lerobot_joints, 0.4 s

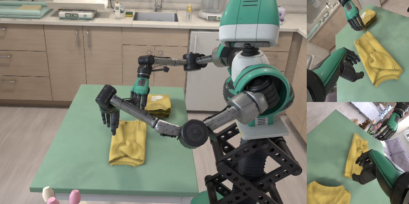R joints 61 44 -50 103 86 -74 -31, 492 -94 97, -1 0 -100, 22 98 0, 36, tips 15 21 124, 21 72 125, 4 73 125, -13 73 122, -28 75 109. L joints 70 26 -33 65 79 -98 -63, 596 162 131, 0 2 -100, -2 100 2, 36, tips 15 -21 125, 21 -72 126, 4 -72 125, -12 -73 122, -28 -75 109. Torso joints 218. Base. Camera 439 1315 850, 0 -89 -46, -100 -2 3
{"right_j1.pos": 61.2, "right_j2.pos": 44.5, "right_j3.pos": -49.7, "right_j4.pos": 103.2, "right_j5.pos": 85.8, "right_j6.pos": -74.4, "right_j7.pos": -31.3, "right_grip.pos": 38, "right_thumb_x.pos": 14.9, "right_thumb_y.pos": 21.3, "right_thumb_z.pos": 123.9, "right_index_x.pos": 21.1, "right_index_y.pos": 72.3, "right_index_z.pos": 125.0, "right_middle_x.pos": 3.7, "right_middle_y.pos": 72.7, "right_middle_z.pos": 125.0, "right_ring_x.pos": -12.5, "right_ring_y.pos": 72.9, "right_ring_z.pos": 121.7, "right_little_x.pos": -27.7, "right_little_y.pos": 75.0, "right_little_z.pos": 109.4, "left_j1.pos": 69.9, "left_j2.pos": 25.5, "left_j3.pos": -32.9, "left_j4.pos": 65.0, "left_j5.pos": 79.1, "left_j6.pos": -97.8, "left_j7.pos": -63.1, "left_grip.pos": 37, "left_thumb_x.pos": 14.9, "left_thumb_y.pos": -21.5, "left_thumb_z.pos": 124.6, "left_index_x.pos": 20.8, "left_index_y.pos": -72.4, "left_index_z.pos": 125.5, "left_middle_x.pos": 3.6, "left_middle_y.pos": -72.1, "left_middle_z.pos": 125.5, "left_ring_x.pos": -12.3, "left_ring_y.pos": -72.6, "left_ring_z.pos": 121.5, "left_little_x.pos": -27.7, "left_little_y.pos": -75.0, "left_little_z.pos": 109.3, "t1.pos": 217.9, "forward.pos": 0.0, "left.pos": 0.0, "turn_left.pos": 0.0}

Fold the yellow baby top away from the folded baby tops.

{"right_j1.pos": 59.3, "right_j2.pos": 43.3, "right_j3.pos": -44.8, "right_j4.pos": 105.7, "right_j5.pos": 83.4, "right_j6.pos": -77.6, "right_j7.pos": -30.0, "right_grip.pos": 38, "right_thumb_x.pos": 15.0, "right_thumb_y.pos": 21.3, "right_thumb_z.pos": 123.9, "right_index_x.pos": 21.1, "right_index_y.pos": 72.4, "right_index_z.pos": 125.0, "right_middle_x.pos": 3.7, "right_middle_y.pos": 72.7, "right_middle_z.pos": 124.9, "right_ring_x.pos": -12.5, "right_ring_y.pos": 72.6, "right_ring_z.pos": 121.6, "right_little_x.pos": -27.6, "right_little_y.pos": 75.1, "right_little_z.pos": 109.4, "left_j1.pos": 72.6, "left_j2.pos": 26.3, "left_j3.pos": -31.9, "left_j4.pos": 67.9, "left_j5.pos": 80.1, "left_j6.pos": -100.2, "left_j7.pos": -60.1, "left_grip.pos": 37, "left_thumb_x.pos": 15.0, "left_thumb_y.pos": -21.3, "left_thumb_z.pos": 124.6, "left_index_x.pos": 20.8, "left_index_y.pos": -72.6, "left_index_z.pos": 125.5, "left_middle_x.pos": 3.6, "left_middle_y.pos": -72.1, "left_middle_z.pos": 125.5, "left_ring_x.pos": -12.3, "left_ring_y.pos": -72.7, "left_ring_z.pos": 121.5, "left_little_x.pos": -27.7, "left_little_y.pos": -75.2, "left_little_z.pos": 109.3, "t1.pos": 195.1, "forward.pos": 0.0, "left.pos": 0.0, "turn_left.pos": 0.0}
